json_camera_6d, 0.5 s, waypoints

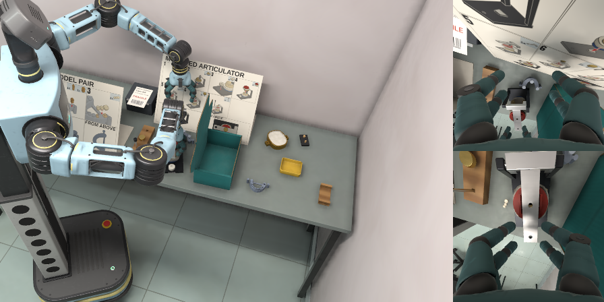R -211 -6 1615, -14 61 78, 99 3 15, 38, tips 19 -27 131, 19 27 131, -19 27 131, -19 -27 131. L -186 -221 1725, -7 64 77, 99 -2 11, 72, tips 19 44 131, 19 -45 131, -19 -45 131, -19 44 131. Base. Camera 2193, 8 -63 -77
{"right": {"position": [-0.211, -0.006, 1.615], "rotation": [-0.073, -0.790, 0.609, 0.988, 0.025, 0.152], "gripper": 0.038, "thumb": [0.019, -0.027, 0.131], "index": [0.019, 0.027, 0.131], "middle": [-0.019, 0.027, 0.131], "ring": [-0.019, -0.027, 0.131]}, "left": {"position": [-0.186, -0.221, 1.725], "rotation": [-0.082, -0.770, 0.633, 0.994, -0.017, 0.107], "gripper": 0.072, "thumb": [0.019, 0.044, 0.131], "index": [0.019, -0.045, 0.131], "middle": [-0.019, -0.045, 0.131], "ring": [-0.019, 0.044, 0.131]}, "base": [0.000, 0.000, 0.000]}

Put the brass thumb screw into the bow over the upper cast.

{"right": {"position": [-0.283, -0.071, 1.618], "rotation": [0.015, -0.754, 0.657, 0.994, 0.082, 0.071], "gripper": 0.039, "thumb": [0.019, -0.027, 0.131], "index": [0.019, 0.027, 0.130], "middle": [-0.019, 0.027, 0.131], "ring": [-0.019, -0.027, 0.131]}, "left": {"position": [-0.186, -0.221, 1.725], "rotation": [-0.082, -0.771, 0.632, 0.994, -0.017, 0.107], "gripper": 0.072, "thumb": [0.019, 0.044, 0.131], "index": [0.019, -0.044, 0.131], "middle": [-0.019, -0.044, 0.131], "ring": [-0.019, 0.044, 0.131]}, "base": [0.000, 0.000, 0.000]}
